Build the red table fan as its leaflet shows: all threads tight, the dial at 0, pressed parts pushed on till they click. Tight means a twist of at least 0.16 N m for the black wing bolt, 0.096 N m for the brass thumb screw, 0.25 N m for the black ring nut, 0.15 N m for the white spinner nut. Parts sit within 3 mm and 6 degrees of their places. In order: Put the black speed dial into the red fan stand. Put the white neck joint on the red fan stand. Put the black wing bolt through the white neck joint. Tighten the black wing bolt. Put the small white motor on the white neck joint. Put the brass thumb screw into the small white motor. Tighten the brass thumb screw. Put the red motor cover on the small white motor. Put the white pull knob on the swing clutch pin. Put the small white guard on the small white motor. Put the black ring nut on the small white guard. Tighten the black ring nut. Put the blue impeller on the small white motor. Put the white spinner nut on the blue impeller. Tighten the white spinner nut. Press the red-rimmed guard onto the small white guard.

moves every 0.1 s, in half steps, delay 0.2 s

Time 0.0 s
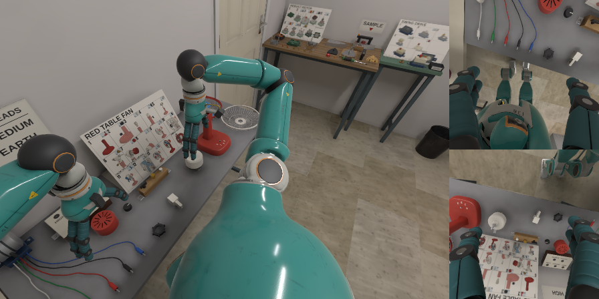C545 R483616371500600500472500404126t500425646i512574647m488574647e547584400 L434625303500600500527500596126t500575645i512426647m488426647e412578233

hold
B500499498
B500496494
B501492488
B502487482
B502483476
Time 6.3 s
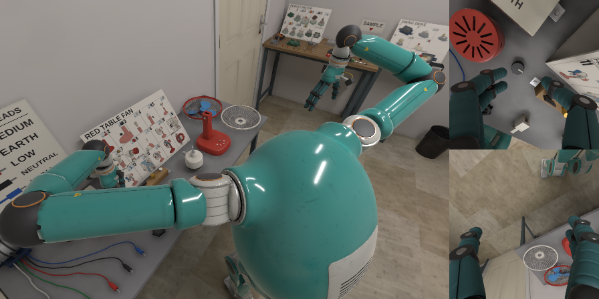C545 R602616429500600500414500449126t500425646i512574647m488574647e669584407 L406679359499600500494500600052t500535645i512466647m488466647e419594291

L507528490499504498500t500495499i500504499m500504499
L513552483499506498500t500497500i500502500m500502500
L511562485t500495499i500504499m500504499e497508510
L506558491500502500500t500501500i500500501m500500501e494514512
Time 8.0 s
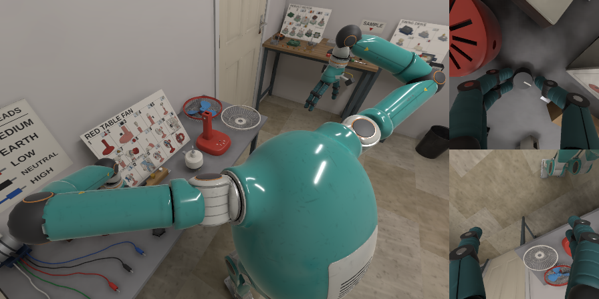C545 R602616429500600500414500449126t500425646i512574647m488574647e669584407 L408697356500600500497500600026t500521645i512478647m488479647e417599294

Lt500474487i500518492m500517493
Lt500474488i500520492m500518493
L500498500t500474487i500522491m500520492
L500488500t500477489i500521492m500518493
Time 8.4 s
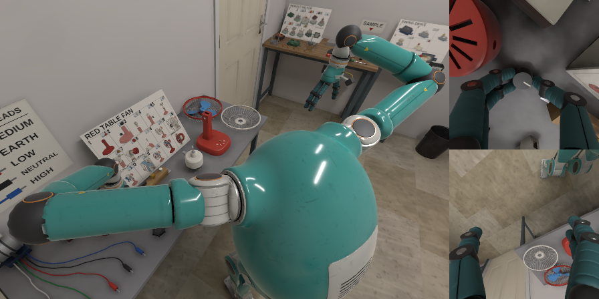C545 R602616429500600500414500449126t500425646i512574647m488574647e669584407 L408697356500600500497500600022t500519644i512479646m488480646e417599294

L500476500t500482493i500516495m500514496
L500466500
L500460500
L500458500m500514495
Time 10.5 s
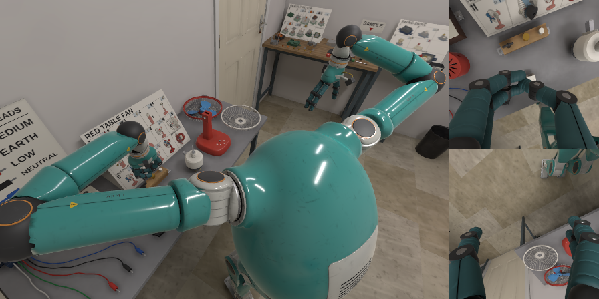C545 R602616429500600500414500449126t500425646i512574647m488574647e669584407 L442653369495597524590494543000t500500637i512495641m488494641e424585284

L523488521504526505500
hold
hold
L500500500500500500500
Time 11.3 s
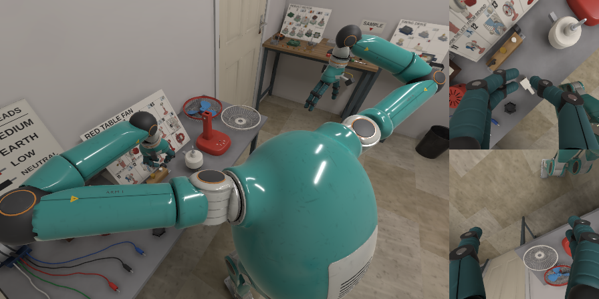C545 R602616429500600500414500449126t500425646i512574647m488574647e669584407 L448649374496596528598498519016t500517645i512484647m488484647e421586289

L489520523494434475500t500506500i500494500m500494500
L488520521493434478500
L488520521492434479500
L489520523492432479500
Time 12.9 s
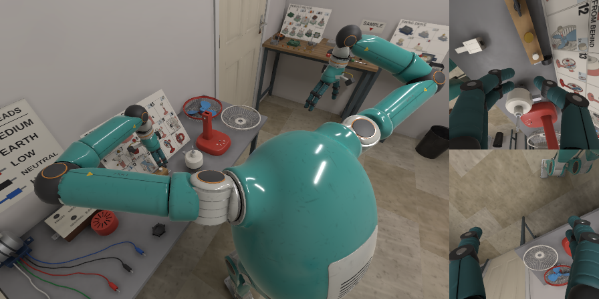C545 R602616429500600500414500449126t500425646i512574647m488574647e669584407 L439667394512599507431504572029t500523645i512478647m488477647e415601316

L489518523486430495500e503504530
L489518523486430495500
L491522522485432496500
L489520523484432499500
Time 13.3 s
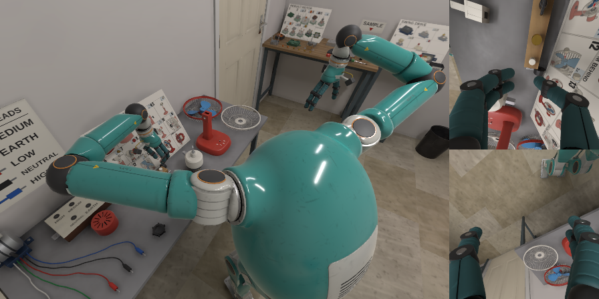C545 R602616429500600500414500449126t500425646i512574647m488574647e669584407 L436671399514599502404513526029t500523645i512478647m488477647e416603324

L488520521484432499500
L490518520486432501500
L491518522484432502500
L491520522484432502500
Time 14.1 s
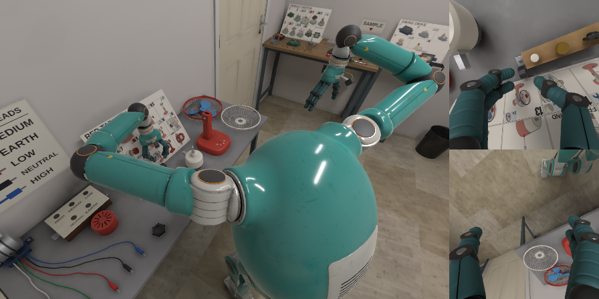C545 R602616429500600500414500449126t500425646i512574647m488574647e669584407 L432679407515599493426506433029t500523645i512478647m488477647e419609338

L495508511492468503500
L496506505496480501500e504496512
L498504501498490501500
L500500500
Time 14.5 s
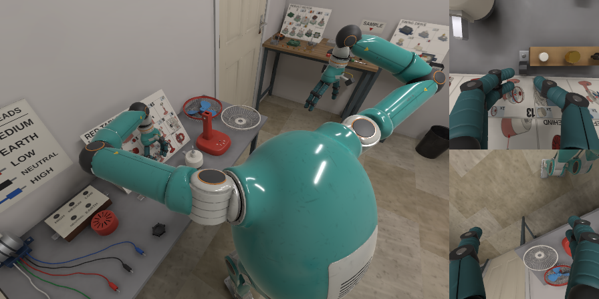C545 R602616429500600500414500449126t500425646i512574647m488574647e669584407 L431681410515598491446500416029t500523645i512478647m488477647e420610342

hold
hold
L504520502500502500500i500501500m500501500
L505542504t500499500
L506548501500502500500
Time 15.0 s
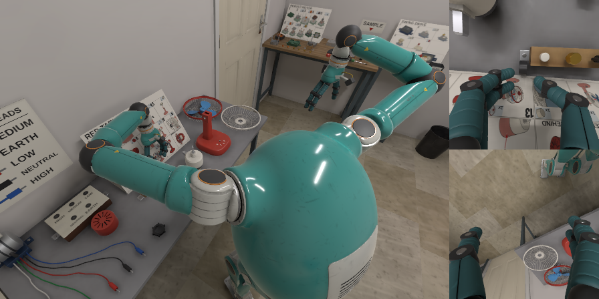C545 R602616429500600500414500449126t500425646i512574647m488574647e669584407 L431681410515598491447500415029t500523645i512478647m488477647e420610343

L503540498
L505532496
L505526496
L503520498
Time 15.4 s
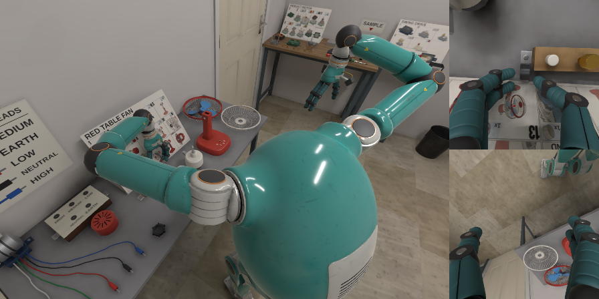C545 R602616429500600500414500449126t500425646i512574647m488574647e669584407 L432691410515598491446500416027t500523645i512479647m488478647e421615344

L502516499
hold
hold
L500500500t500496500i500504500m500504500
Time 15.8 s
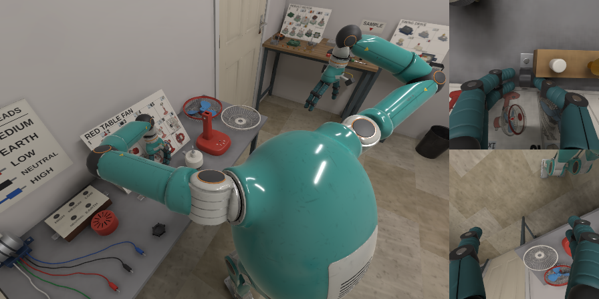C545 R602616429500600500414500449126t500425646i512574647m488574647e669584407 L433695410515598491446500416027t500523645i512479647m488478647e421616344

Li500505500m500505500
Lt500496500i500505500m500505500
Lt500496500i500505500m500505500
Lt500496500i500505500m500505500
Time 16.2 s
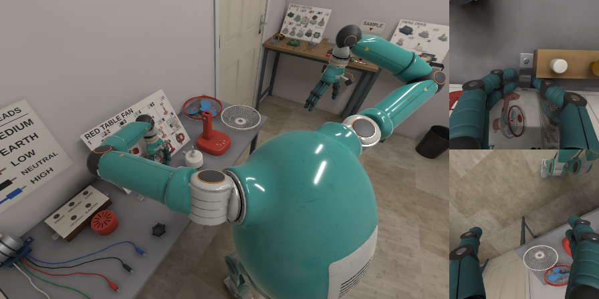C545 R602616429500600500414500449126t500425646i512574647m488574647e669584407 L433695410515598491446500416020t500519645i512482647m488482647e421616344

Lt500496500i500505500m500505500
Lt500501500i500505500m500505500
Lt500494498i500505498m500505498
Lt500486494i500510495m500510495
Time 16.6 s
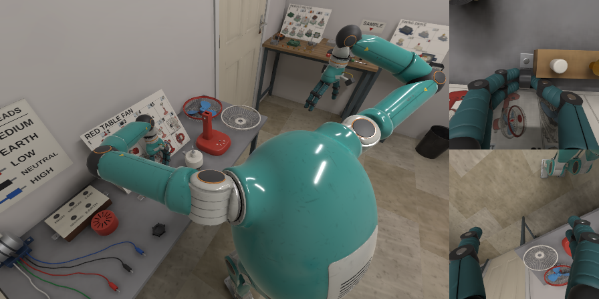C545 R602616429500600500414500449126t500425646i512574647m488574647e669584407 L433695410515598491446500416014t500518646i512487647m488487647e421616344

Lt500479491i500513494m500513494
L500498500
L500490500i500514494m500513494
L500478500m500514494
L500464500
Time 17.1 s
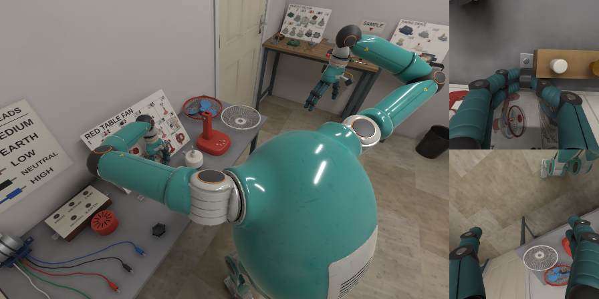C545 R602616429500600500414500449126t500425646i512574647m488574647e669584407 L433695410515598491446500416010t500515645i512487646m488487646e421616344

L500452500
L501444502
L501446502
L500466500
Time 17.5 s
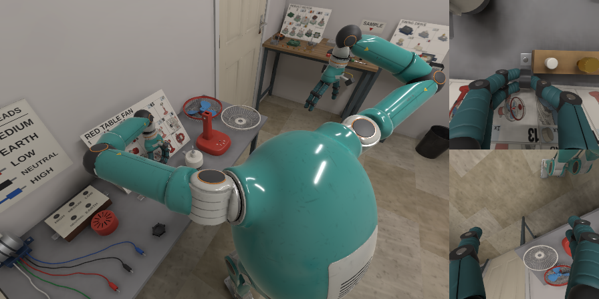C545 R602616429500600500414500449126t500425646i512574647m488574647e669584407 L433686409515599491446500416010t500515645i512487646m488487646e420611342

hold
L500500500
hold
hold
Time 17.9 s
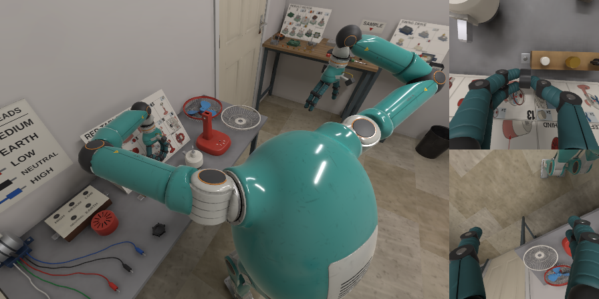C545 R602616429500600500414500449126t500425646i512574647m488574647e669584407 L433680410515598491446500416010t500515645i512487646m488487646e420609342

hold
Re499510508
hold
Re497512510
hold
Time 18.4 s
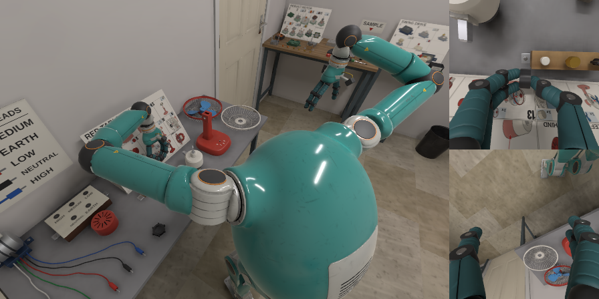C545 R602616429499600500414500449126t500425646i512574647m488574647e668585408 L433680410515598491446500416010t500515645i512487646m488487646e420609342

R498496497506492501500t500506500i500494500m500494500e497512510 L503496498506504495500
R489488485523472501500t500512500i500488500m500488500 L516486491525512477500
R482480479538454502500t500511500i500489500m500489500 L526482481540520460500
R479470475545448504500t500509499i500490499m500490499 L529480476550524456500
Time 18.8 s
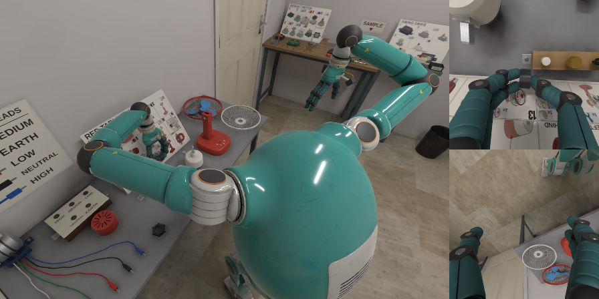C545 R601615428499600508419504441119t500431646i512567647m488567647e668588409 L435679409522598498443511418010t500515645i512487646m488487646e418609337

R480460480546450506500t500507500i500489500m500489500 L533476478554522458500
R482446486549454509500t500506500i500489500m500489500 L536476478556520461500
R486430488551458515500t500506500i500488500m500488500 L536476478558516467500
R492418486553464518500t500507500i500489500m500489500 L536476478559510472500
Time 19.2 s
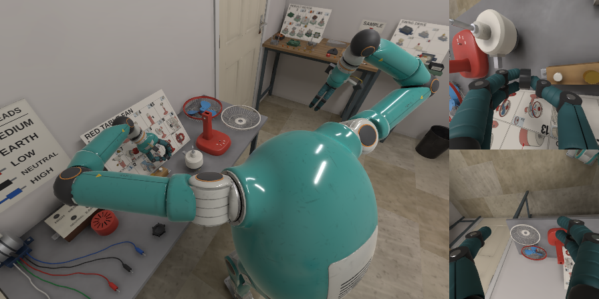C545 R596605424486590541445527421095t500442646i512554647m488554647e669590409 L443674405552581527442557442010t500515645i512487646m488487646e415612316

R501412482557468520500t500507500i500489500m500489500e514524485 L538476477557506476500
R512410476559474523500t500508500i500488500m500488500e517534485 L541476478556502479500
R526412468559478526500t500508500i500488500m500488500 L541476478556496481500
R537416463560482528500t500509500i500495500m500495500 L542476479553490484500
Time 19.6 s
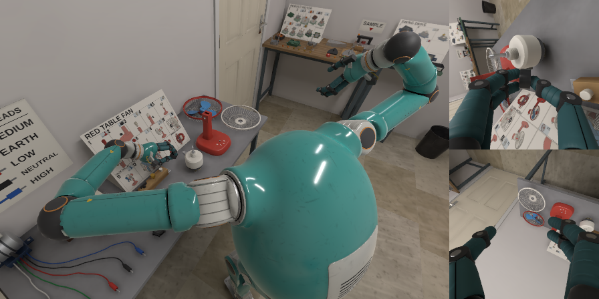C545 R596585420461562568458554427073t500450646i512540647m488540647e672595407 L452667400567552553453585476010t500515645i512487646m488487646e416616298

R548424457562486527500t500509500i500495500m500495500 L543476478550484483500
R558432450563490528500t500509500i500496500m500496500 L543478478545480484500
R564442445561492529500t500501500i500498500m500498500 L542480479539478486500
R566450444562494527500t500509498i500491498m500491498 L534482482531478487500
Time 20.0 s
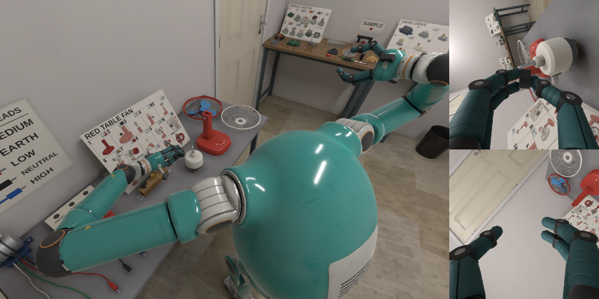C545 R608565409443508582450575458053t500461646i512532647m488532647e673608407 L462660396563516576466594508010t500515645i512488646m488487646e421626282

R560456443564496520500t500505500i500499500m500499500 L525486487523482491500
R549460444565498511500t500505500 L517490493514488495500
R532464452564500503500t500502501 L509494496508494497500
R512470466557502493500 L503498498503498498500
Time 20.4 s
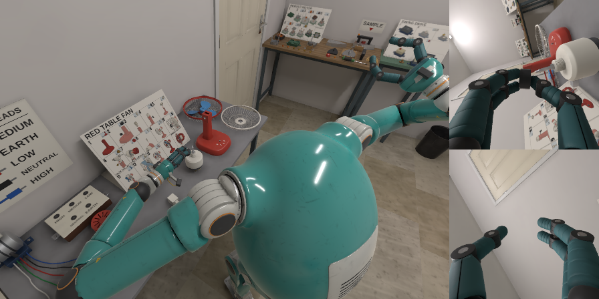C545 R619556398442467574441580490046t500467645i512529647m488529647e670620411 L467657393554501584470594517010t500515645i512488646m488487646e430639272

R495476486545502484500t500501500
R483488517528502477500e476518528
R477504549511502475500e475530523
R468518575495500474500
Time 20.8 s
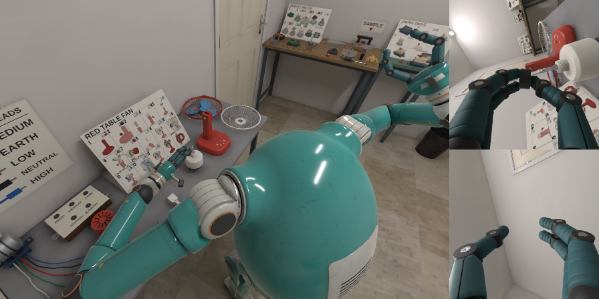C545 R618550396437451560453586520045t500468646i512531647m488531647e665625418 L467657393553500585471594518010t500515645i512488646m488487646e431640271

R458530588484498472500
R441538585481494464500
R424542578481492457500
R407544569483488450500
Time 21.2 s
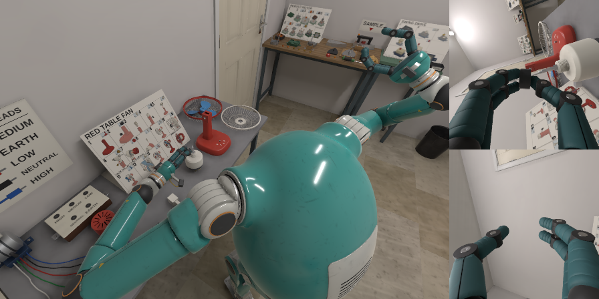C545 R609557413427471562471595511045t500468646i512531647m488531647e661633420 L467657393553500585471594518010t500515645i512488646m488487646e431640271

R397548559486484448500
R394552548489480451500
R392558539488476457500e514464495
R393566527487470462500e512468496
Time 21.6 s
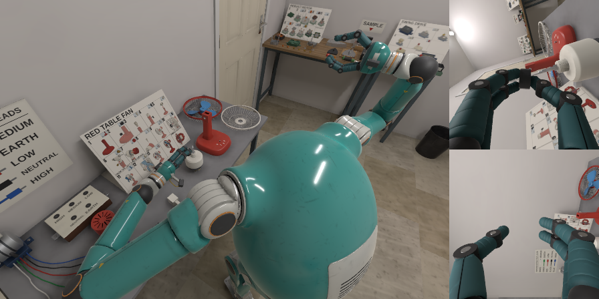C545 R587568426416507554508600500045t500468646i512531647m488531647e662629420 L467657393553500585471594518010t500515645i512488646m488487646e431640271

R396574514487462469500e503474500
R399578505489456475500e496484508
R401578493492454479500
R406576480496454481500
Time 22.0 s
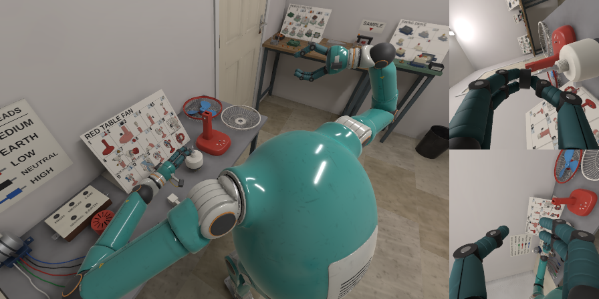C545 R564584430409532527533595498045t500468646i512531647m488531647e663623420 L467657393553500585471594518010t500515645i512488646m488487646e431640271

R411570471500454483500
R417560462505454486500
R428552456509458488500e476428528
R445540459511464492500e470436527 Le500500500
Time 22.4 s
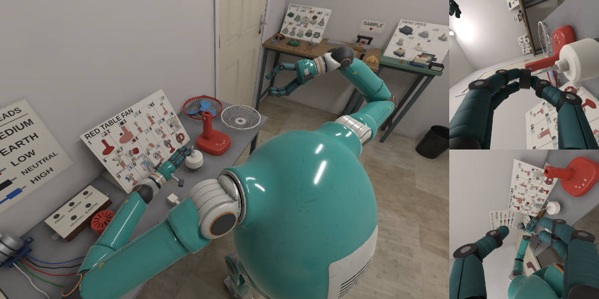C545 R543600423410544495543589511045t500468646i512531647m488531647e660612426 L467657393553500585471594518010t500515645i512488646m488487646e431640271

R457530465512470493500e469442525
R464524467515474497500e466460528
R467522465518474497500e450500544
R466522460520470497500e426536562
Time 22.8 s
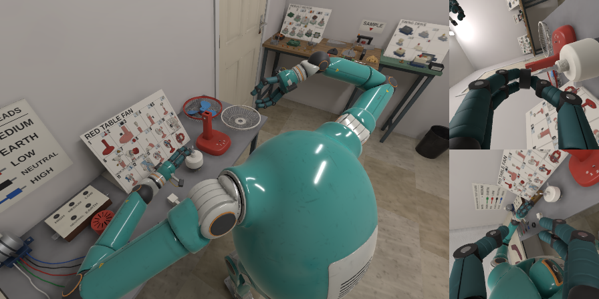C545 R532608414417551478543584534045t500468646i512531647m488531647e653600432 L467657393553500585471594518010t500515645i512488646m488487646e431640271

R462524456528464497500
R460526450533460498500
R463530446539456499500
R463530446544454500500
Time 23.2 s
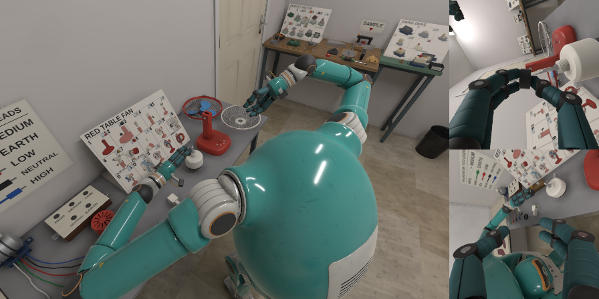C545 R523614403426559467530572562045t500468646i512531647m488531647e634607445 L467657393553500585471594518010t500515645i512487646m488487646e431640271

R460528450547452500500
R457528455549450499500 L500500500
R450528465549452499500
R442526475549452499500
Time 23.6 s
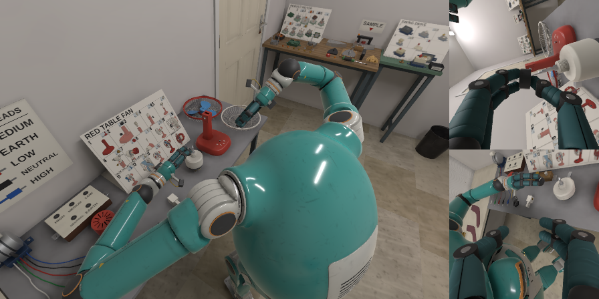C545 R516620393438571466506548588045t500468646i512531647m488531647e608608454 L467657393553500585471594518010t500515645i512487646m488487646e431640271

R437524485549452496500
R431526491551454495500
R426528495552454494500
R428528496552456494500
